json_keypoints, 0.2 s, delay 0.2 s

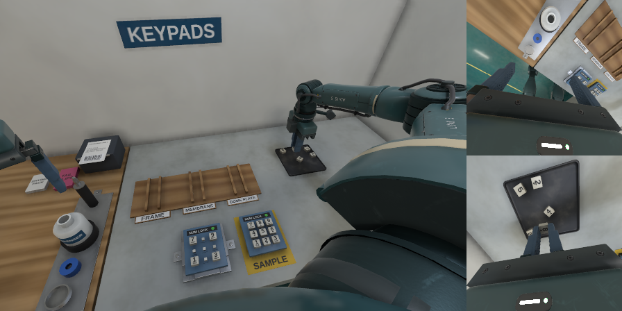R 405 -590 63, 0 -2 -100, -90 44 -1, 17. L 452 95 273, 0 0 -100, 0 -100 0, 110. Base. Head -39 42. Camera 95 -52 541, 58 -46 -67, -62 -78 0
{"right": {"points": [405.0, -587.6, 183.4, 421.8, -597.7, 63.6, 388.9, -581.5, 63.3]}, "left": {"points": [452.3, 94.6, 393.2, 452.3, 29.6, 273.2, 452.2, 159.6, 273.2]}, "base": [0.0, 0.0, 0.000], "head": [-0.674, 0.734]}

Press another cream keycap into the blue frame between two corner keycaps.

{"right": {"points": [391.0, -499.1, 189.3, 405.4, -496.5, 69.4, 377.3, -502.0, 69.3]}, "left": {"points": [452.1, 94.6, 393.3, 452.1, 29.6, 273.3, 452.0, 159.6, 273.3]}, "base": [0.0, 0.1, 0.000]}
